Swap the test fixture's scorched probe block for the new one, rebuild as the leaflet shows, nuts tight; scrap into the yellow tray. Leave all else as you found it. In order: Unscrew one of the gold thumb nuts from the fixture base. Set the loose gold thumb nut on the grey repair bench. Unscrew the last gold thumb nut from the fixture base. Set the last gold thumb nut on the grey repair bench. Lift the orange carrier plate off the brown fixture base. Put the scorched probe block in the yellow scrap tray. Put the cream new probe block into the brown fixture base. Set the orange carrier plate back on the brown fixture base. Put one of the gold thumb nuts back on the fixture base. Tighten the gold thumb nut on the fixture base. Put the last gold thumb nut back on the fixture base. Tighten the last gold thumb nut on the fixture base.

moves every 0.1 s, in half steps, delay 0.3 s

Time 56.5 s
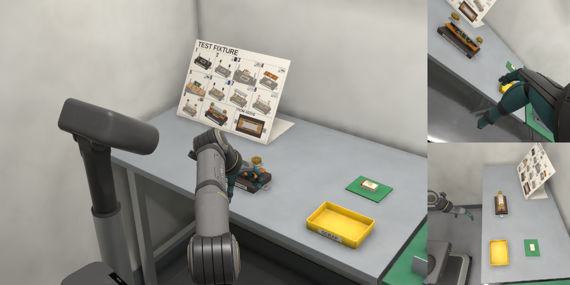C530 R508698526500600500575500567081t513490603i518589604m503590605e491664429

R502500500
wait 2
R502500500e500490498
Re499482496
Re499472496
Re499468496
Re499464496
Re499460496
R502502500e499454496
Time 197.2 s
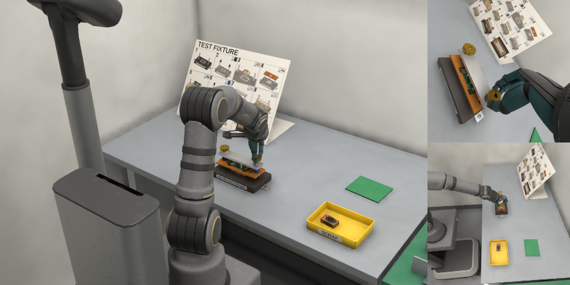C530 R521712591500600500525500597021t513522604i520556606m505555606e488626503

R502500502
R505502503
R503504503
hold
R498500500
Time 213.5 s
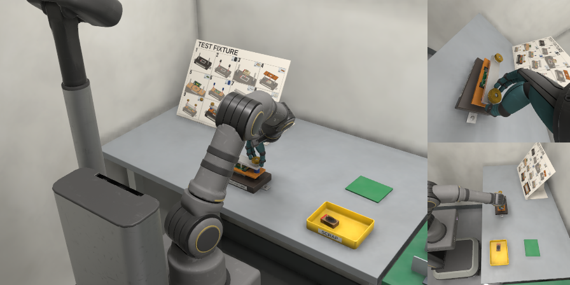C530 R521715591500600500454500589039t513513604i520565605m505565605e507633505

Rt500504500m500496500
Ri500501500m500496500
Rt500504500i500501500m500501500
Rt500504500
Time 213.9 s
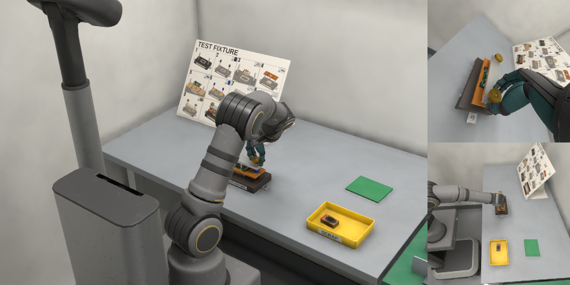C530 R521715591500600500454500589029t513518604i520559605m505560605e507633505

hold
Rt499500500i500499500
Rt501510497i499493498m500494498
Rt502521493i499487497m500489497
Rt503527489i498484495m500486495
hold
Rt503527489
hold
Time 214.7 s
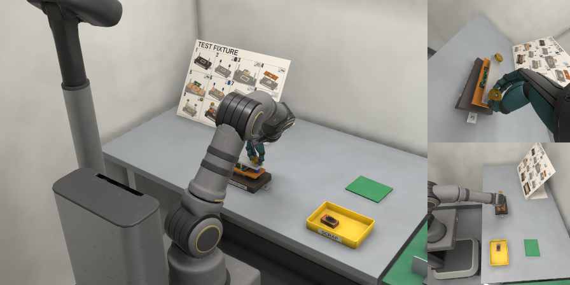C530 R521715591500600500454500589021t512524604i520558605m505558604e507633505

Rm499487495
Rt504526489
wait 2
R500498500500526500500
R500498500500550500500
R500498500500572500500
R502498500500580500500
R502498500500582500500
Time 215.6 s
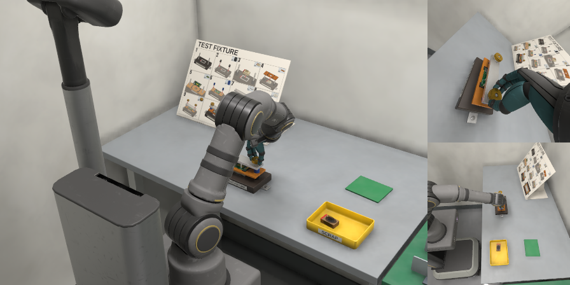C530 R521715591500600500463500593021t511524604i520558605m505558604e505632504

R504500499500580500500t508527489
R502498500502566500500
R502498500502550500500
R504498499502538500500t510526489
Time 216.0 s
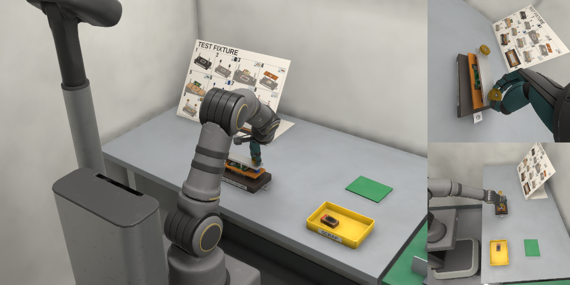C530 R521715591500600499505501600020t509524603i521557605m505558604e496628503

R504498499500532500500
R502500500500494500500
hold
hold
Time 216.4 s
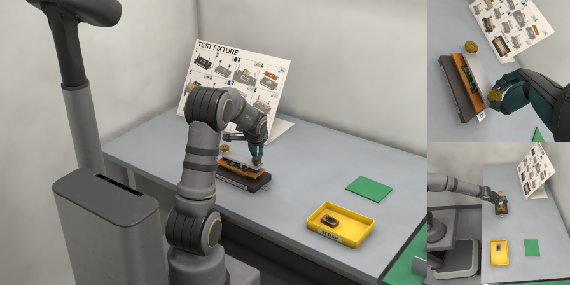C530 R521715591500600500528500596020t509524603i521557605m505558604e491627503

hold
Rt509527489i497486496
Rt507519493i498490497m500491497
Rt502506498i499497499m500497499
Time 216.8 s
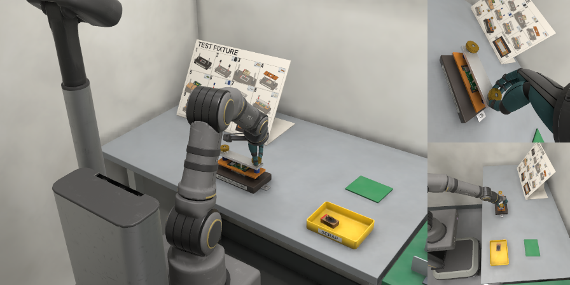C530 R521715591500600500523500597020t511524604i521557605m504557604e491627503

Rt500499500i500501500m500501500
Rt500499500m500501500
Rt500499500i500502500m500502500
Rt500498500i500502500m500502500
Rt501492500i500507500m500507500
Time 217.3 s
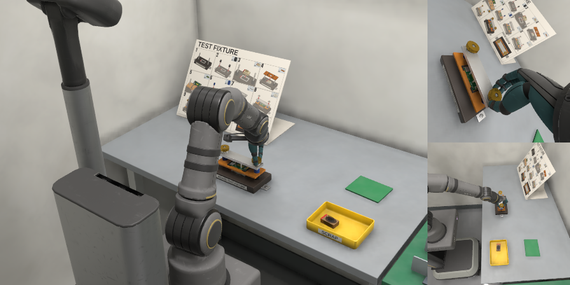C530 R521715591500600500523500597024t511522604i521559605m504559605e492627503

Rt502490500i499508500m500507500
Rt502493500i499505500m501504500
Ri499501500
hold
hold
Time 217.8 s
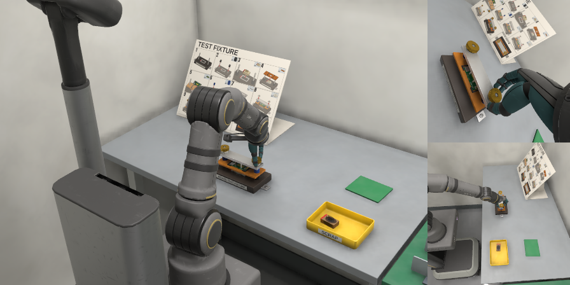C530 R521715591500600500523500597038t512515604i521566605m505565605e492627503

R500486500t500496500i500503500m500504500
R500470498500502500500t500491501i500509501m500509501
R495446497500510500500t500486501i500514501m500514501
R489430494500518500500t500483500i500517500m500517500
R476416493500528500500t500484499i500513499m500516500
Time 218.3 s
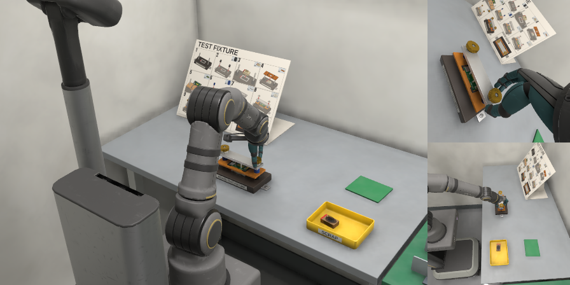C530 R521715591500600500523500597041t513512604i520566605m505566605e492627503

R467412489500536500500i500510498
R460418486500538500500
R458428485500536500500
R462444486500528500500
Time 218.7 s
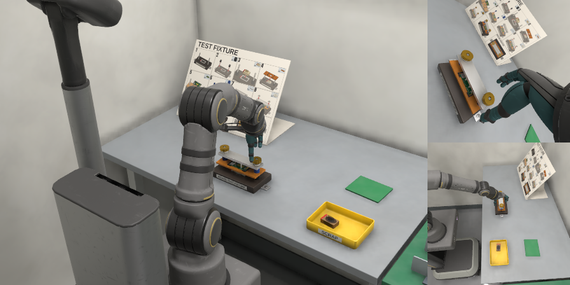C530 R519706590500600500530500595077t512495604i520584606m506584606e487625499

R469456488500522500500
R476468491500514500500
R482478494500508500500
R491486496500504500500
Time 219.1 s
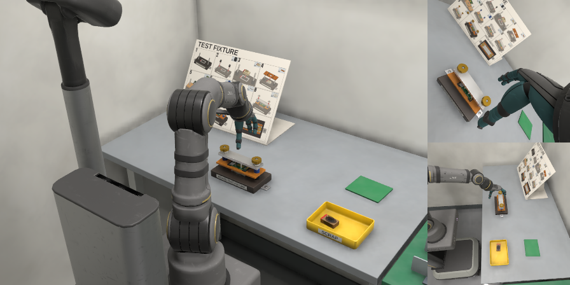C530 R512693587500600500549500587081t512490603i520589604m506589606e482622490

hold
hold
hold
hold
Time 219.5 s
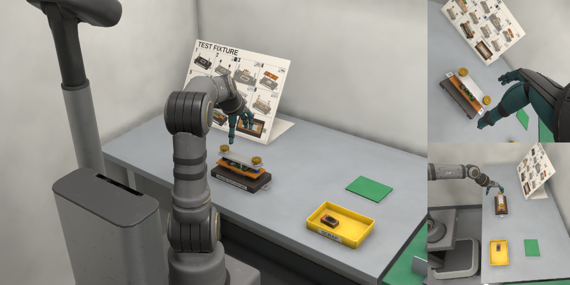C530 R509689586500600500554500584081t512490603i520589604m506589606e481622489

hold
hold
hold
hold
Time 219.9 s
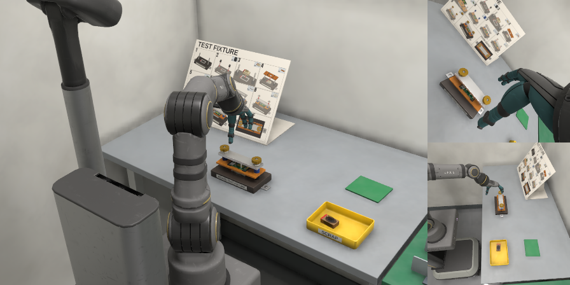C530 R509689586500600500554500584081t512490603i520589604m506589606e481622489

hold
hold
hold
hold
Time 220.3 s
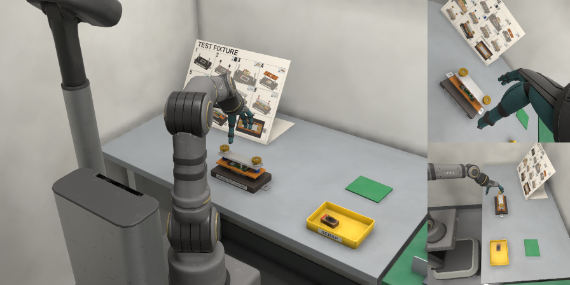C530 R509689586500600500554500584081t512490603i520589604m506589606e481622489

done
